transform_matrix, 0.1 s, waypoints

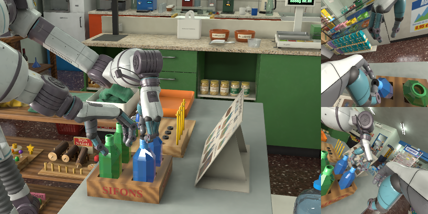R 481 -446 255, 30 10 -95, 89 32 32, 49, tips 22 23 153, 30 93 154, 6 93 154. L 574 -280 205, -11 15 -98, -30 94 18, 11, tips 24 -35 133, 26 -78 135, 9 -55 80. Camera 538 -1571 743, 6 95 -32, 100 -6 1
right matrix: -0.334 0.893 0.301 0.481 0.942 0.317 0.104 -0.446 -0.002 0.319 -0.948 0.255; gripper: 0.049; thumb: 0.022 0.023 0.153; index: 0.030 0.093 0.154; middle: 0.006 0.093 0.154
left matrix: -0.949 -0.296 -0.107 0.574 -0.310 0.938 0.155 -0.280 0.054 0.180 -0.982 0.205; gripper: 0.011; thumb: 0.024 -0.035 0.133; index: 0.026 -0.078 0.135; middle: 0.009 -0.055 0.080

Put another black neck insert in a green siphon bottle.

right matrix: -0.333 0.894 0.299 0.481 0.943 0.317 0.101 -0.445 -0.004 0.315 -0.949 0.255; gripper: 0.050; middle: 0.006 0.093 0.153
left matrix: -0.949 -0.296 -0.107 0.574 -0.310 0.938 0.155 -0.280 0.054 0.180 -0.982 0.206; gripper: 0.021; thumb: 0.024 -0.028 0.134; index: 0.025 -0.087 0.135; middle: 0.009 -0.055 0.087
